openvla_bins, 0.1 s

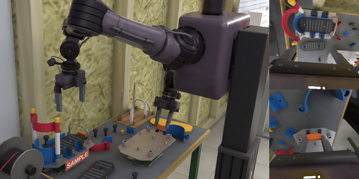R 123 160 1508, -24 97 3, 84 22 -49, 43. L -236 51 1229, -5 94 34, 54 -26 80, 110. Base. Camera 760, 5 -94 -34

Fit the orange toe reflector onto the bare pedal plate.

129 128 129 120 127 133 77 128 128 128 128 128 128 255 128 128 128
